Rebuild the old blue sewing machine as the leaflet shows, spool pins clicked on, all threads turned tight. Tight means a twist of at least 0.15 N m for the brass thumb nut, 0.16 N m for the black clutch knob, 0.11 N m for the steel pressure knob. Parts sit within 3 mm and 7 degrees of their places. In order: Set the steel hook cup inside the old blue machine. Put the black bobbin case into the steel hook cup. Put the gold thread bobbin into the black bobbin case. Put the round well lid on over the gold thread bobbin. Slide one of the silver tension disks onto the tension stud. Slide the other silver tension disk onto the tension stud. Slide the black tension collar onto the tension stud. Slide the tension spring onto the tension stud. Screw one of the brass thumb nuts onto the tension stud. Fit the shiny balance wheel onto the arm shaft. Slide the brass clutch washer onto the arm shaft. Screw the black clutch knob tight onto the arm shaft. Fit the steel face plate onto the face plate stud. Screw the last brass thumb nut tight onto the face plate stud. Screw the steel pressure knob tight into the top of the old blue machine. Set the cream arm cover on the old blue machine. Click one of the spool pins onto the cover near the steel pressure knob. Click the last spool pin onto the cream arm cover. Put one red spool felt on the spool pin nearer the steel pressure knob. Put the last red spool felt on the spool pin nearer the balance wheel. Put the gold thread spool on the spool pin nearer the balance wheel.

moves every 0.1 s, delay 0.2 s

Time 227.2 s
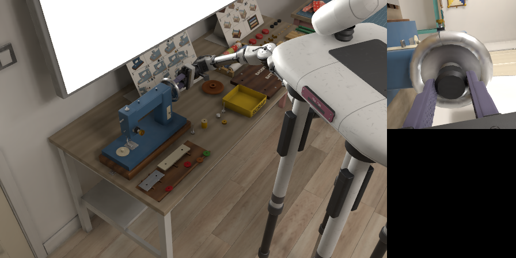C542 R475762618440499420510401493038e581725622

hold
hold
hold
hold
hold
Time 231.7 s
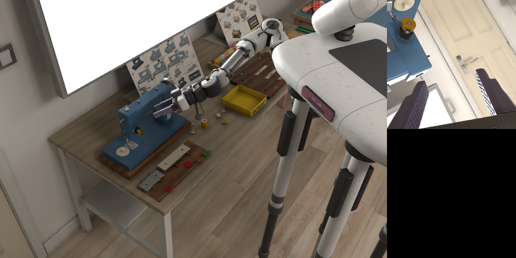C542 R462740542410540484505473404062e574693616

R494527475512492488500e468509485
R496528480511491487500e474508487
R498529484511490487500
R499529488510489488500e481496484
R499527491510489488500e483506489
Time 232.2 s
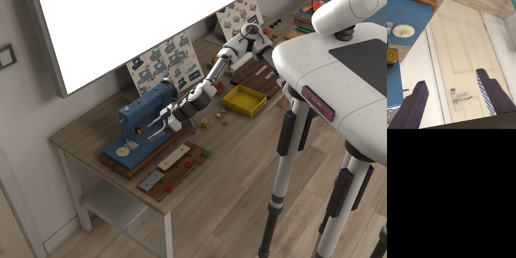C542 R458754526423562487514496401062e554695606

R500527494509489488500
R501526496509489488500
R501525498509489488500
R501523498509488488500
R500523499509488488500
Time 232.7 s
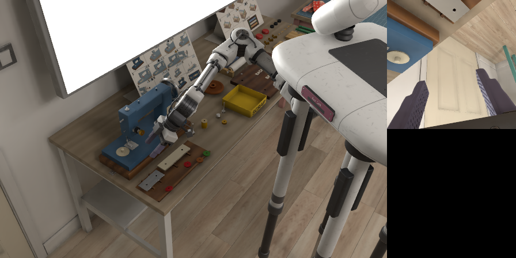C542 R458769522442580486534508406062e545696599

R500522500509488488500
R500521500508488487500
R500520500508488487500
R499520501508488487500
R499520501507488487500e484510482
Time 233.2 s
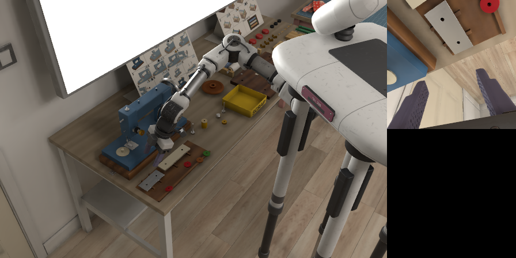C542 R458782521467594490558512420062e535700590

R499520501507488487500e483513480
R498520502507489487500e483516479
R498524501506491488500e484518479
R499525501504492490500
R500517501502495494500
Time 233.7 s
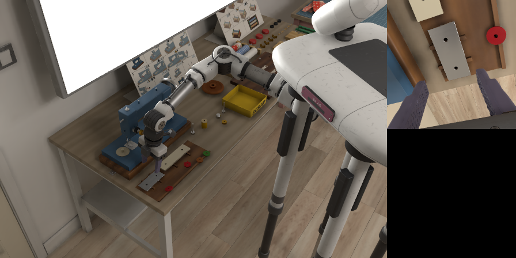C542 R457791522490599497575506434062e527707582

hold
hold
hold
R500502500
R499512501
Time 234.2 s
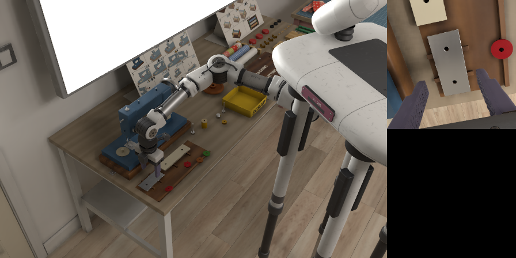C542 R457798522499600500580501440062e524712577

R499523501
R500527501e497515497
R500524501499500500500e498513498
R500518501e498510498
R500513500500500500500e498507499
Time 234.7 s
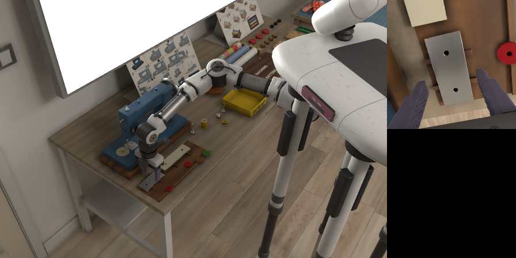C542 R457806522499600500580501440062e523717576

R500506500
hold
hold
R500500501500500500494
hold
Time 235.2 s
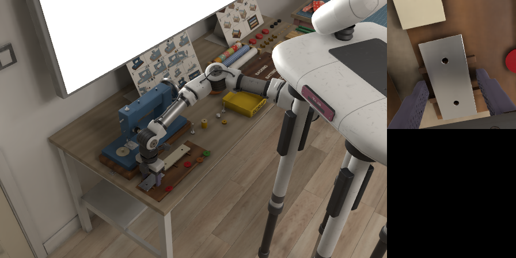C542 R457812522499600500580500440062e523720575

R500500500500500500494
R500500500500500500494
hold
R500500500500500500494
hold
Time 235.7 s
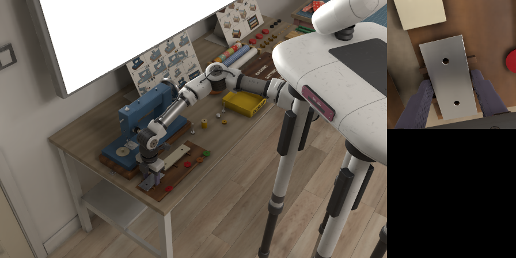C542 R457812523499600500580500440050e523720575

R500500500500500500494
hold
R500500500500500500494
hold
hold
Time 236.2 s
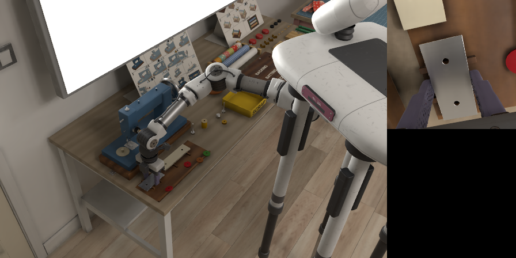C542 R457812523499600500580500440048e523720575

hold
R501490500
R504481503
R515476511e510480517
R529478519501500499500e517476526
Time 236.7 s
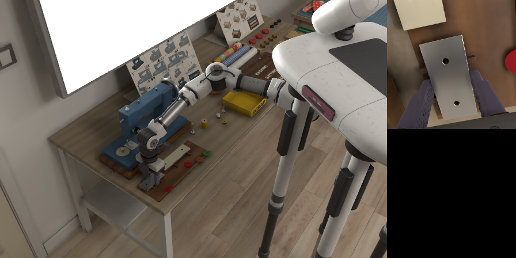C542 R457810523499600500580500440047e523718577

R539482526502500499500e524476533
R545486529502500498500e528477534
R547490531e531478533
R547491531502501498500e533479531
R546491532502501498500e534482529
